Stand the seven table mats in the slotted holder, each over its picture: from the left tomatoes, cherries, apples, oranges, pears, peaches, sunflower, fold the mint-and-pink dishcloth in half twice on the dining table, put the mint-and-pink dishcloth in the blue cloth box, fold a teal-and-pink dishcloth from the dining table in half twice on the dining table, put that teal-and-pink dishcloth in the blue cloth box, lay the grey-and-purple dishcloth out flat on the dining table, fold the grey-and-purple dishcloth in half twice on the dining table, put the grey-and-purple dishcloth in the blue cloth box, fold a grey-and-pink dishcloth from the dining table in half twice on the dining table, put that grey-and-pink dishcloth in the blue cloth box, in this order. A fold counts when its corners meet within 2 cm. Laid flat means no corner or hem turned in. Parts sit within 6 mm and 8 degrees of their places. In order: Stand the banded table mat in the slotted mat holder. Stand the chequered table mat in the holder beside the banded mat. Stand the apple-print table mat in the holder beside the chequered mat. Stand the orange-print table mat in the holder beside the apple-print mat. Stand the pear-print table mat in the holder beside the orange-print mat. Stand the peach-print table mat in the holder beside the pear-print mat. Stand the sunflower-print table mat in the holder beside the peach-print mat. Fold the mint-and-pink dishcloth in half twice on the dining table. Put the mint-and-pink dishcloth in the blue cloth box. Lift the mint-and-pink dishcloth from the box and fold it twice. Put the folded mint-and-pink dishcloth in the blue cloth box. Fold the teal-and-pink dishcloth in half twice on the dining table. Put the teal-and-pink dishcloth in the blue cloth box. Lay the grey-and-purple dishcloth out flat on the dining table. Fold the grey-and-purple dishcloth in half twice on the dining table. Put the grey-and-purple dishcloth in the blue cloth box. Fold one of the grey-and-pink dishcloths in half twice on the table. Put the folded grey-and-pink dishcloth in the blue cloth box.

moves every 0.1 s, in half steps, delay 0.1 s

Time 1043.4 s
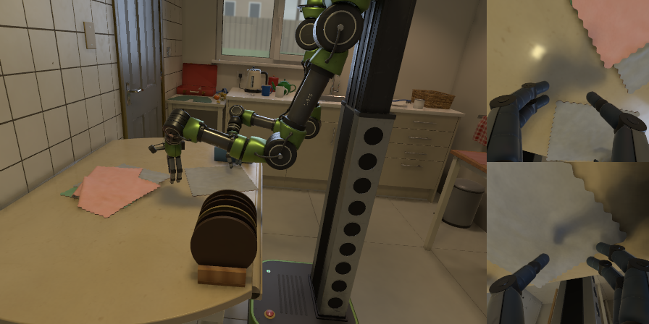C521 R498630576513597481533514593058t500463646i512541647m488536647e580580579 L444619514497600507460492591056t500537645i512464647m488465646e536577477

R506492454507460511500i500495500 L547512574498504500500
R505492456507460511500 L545510574498504500500
R503494456509462511500 L546512572498504498500
R503494456509462511500 L544512568496504498500
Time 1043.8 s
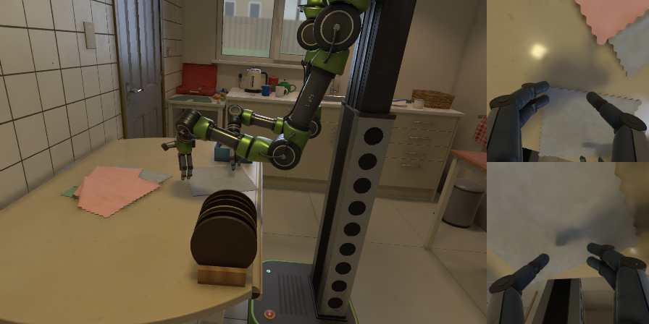C521 R499629570510599488512511599056t500463646i512536647m488536647e580580580 L451621525497600506462494592056t500537645i512464647m488465646e540578479

R504494454509462511500 L541516563496506498500
R506492454509460511500 L535518557496506500500
R505492456509460511500 L530518550496506500500
R505492458507462511500 L529520544494506497500
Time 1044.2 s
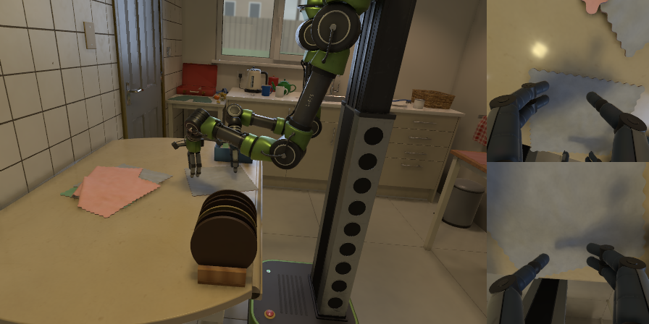C521 R499628562506600496488505599056t500463646i512536647m488536647e580580582 L457624536498600503465497594056t500537645i512464647m488465646e542578481

R505494462505468509500 L524518537494506497500
R503496472503476506500 L519514528496506498500
R502498482503486504500 L512508518
hold
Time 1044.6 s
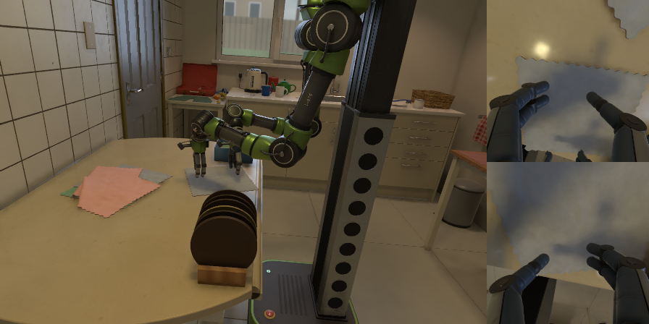C521 R499628556501600500470500595056t500463646i512536647m488536647e579581583 L461627542500600500468500595056t500537645i512464647m488465646e541578483

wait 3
L502498500
hold
R500500498
hold
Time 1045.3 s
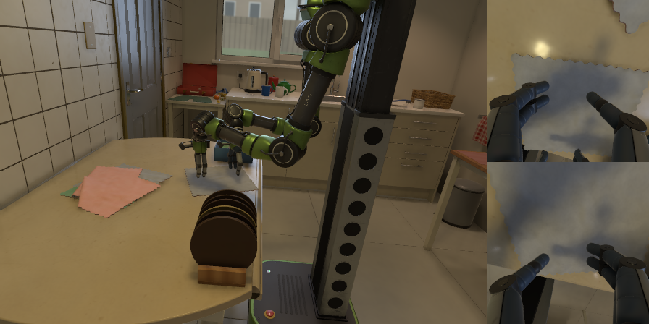C521 R499628556501600500469500595056t500463646i512536647m488536647e579581583 L461627543500600500468500595056t500537645i512464647m488465646e541578483

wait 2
R504502500 L502502500
R503506504 L503506504
R507514509 L507514509
R508518515 L508520515
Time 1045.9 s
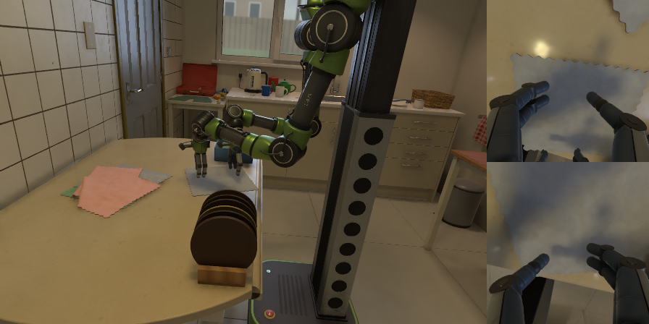C521 R499629556500600500469500595056t500463646i512536647m488536647e579581583 L461628543500600500468500595056t500537645i512464647m488465646e542578484

R510524517500498502500 L510526517
R512526520 L510528519498500502500
R512526520 L510528519
R510526519 L510526519
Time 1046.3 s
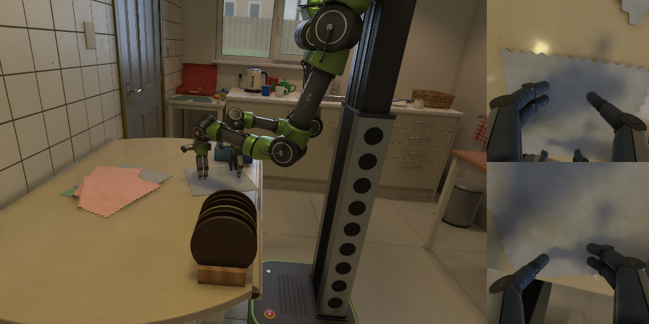C521 R501633559500600500468500595056t500463646i512536647m488536647e582580583 L463632547500600499468501595056t500537645i512464647m488465646e542578484

R506520513 L508522515500502500500
R505514509 L505516509
R504508502 L503510504
R502506500 L502508502
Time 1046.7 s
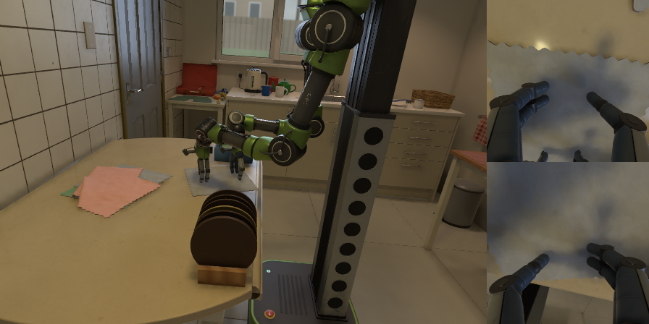C521 R502636562500600500468500595056t500463646i512536647m488536647e583580582 L464636549500600499469501595056t500537645i512464647m488465646e541578485

R502506500 L502506500
R502506500 L502506498
R502506500 L502506498
R502506498 L502506498
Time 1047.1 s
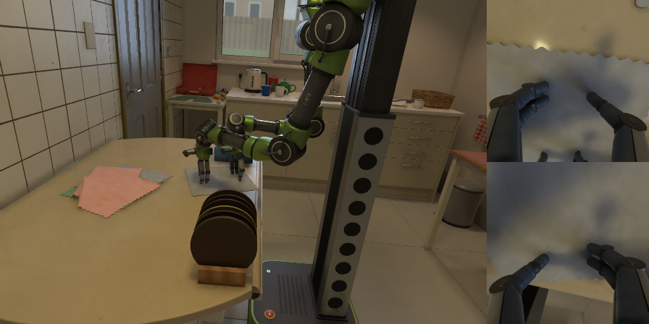C521 R502638562500600500468500595056t500463646i512536647m488536647e583580582 L464637549500600499469501595056t500537645i512464647m488465646e541578485

R502504498
R502504498 L500504500
hold
hold
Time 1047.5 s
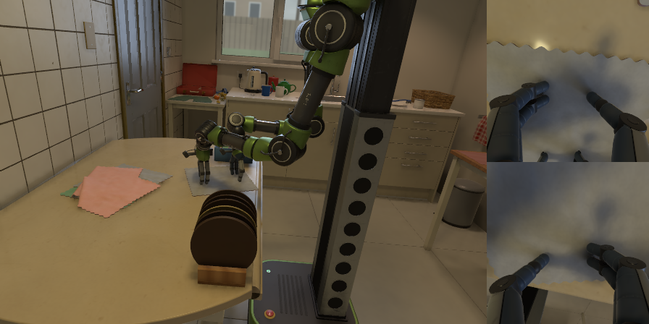C521 R502638562500600500468500595056t500463646i512536647m488536647e583580582 L464638549500600499469501595056t500537645i512464647m488464646e541578485

hold
R502502500502500500500t500505500i500495500m500495500 Lt500495500i500505500m500505500
hold
Rt500505500i500495500m500495500
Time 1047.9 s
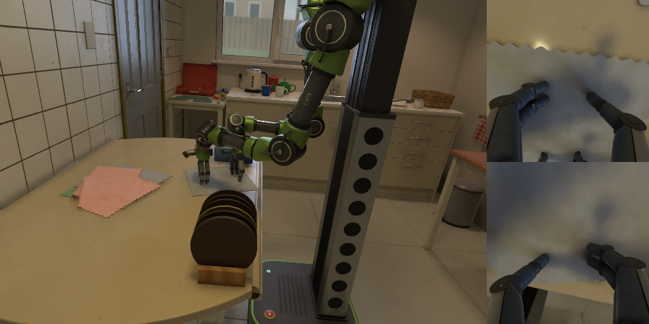C521 R502638562499600501468499595052t500465646i512534647m488534647e583580582 L464638549500600499469501595051t500534645i512465647m488467646e541578485

Rt500505500i500495500m500495500 L502502498t500495500i500505500m500504500
Rt500505500i500495500m500495500 Lt500495500i500505500m500504500
Rt500505500i500494500m500495500 Li500505500m500505500
Rt500505500i500494500m500494500 Lt500495500i500505500
